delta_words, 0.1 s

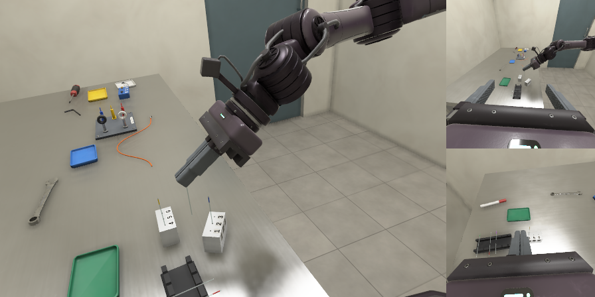R -82 254 374, -75 62 -25, -32 -1 95, 0. L 81 75 8, -46 24 86, 89 11 44, 110. Camera 397, -5 49 87, 100 9 0

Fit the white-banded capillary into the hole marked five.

R left 2 away 1 open 1 L right 0 tipaway 0
